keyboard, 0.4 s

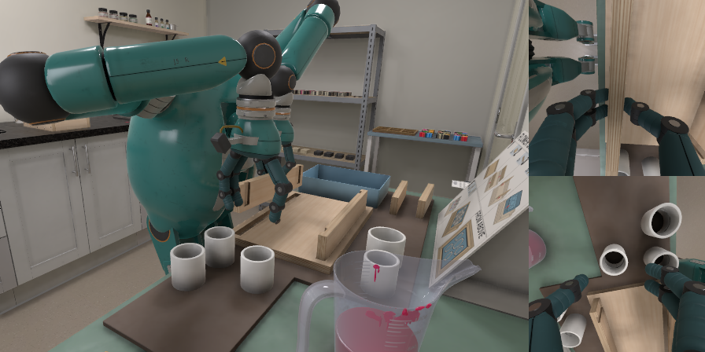R -12 204 510, -1 100 1, -78 -1 62, 71, tips 0 -45 145, 12 43 146, -12 43 146. L 31 239 810, -3 100 2, 86 3 -51, 11, tips 0 14 144, 12 -15 146, -12 -15 146. Base. Camera 1214, 1 28 96, 100 -3 0

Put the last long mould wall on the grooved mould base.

L> a3 f34 x11
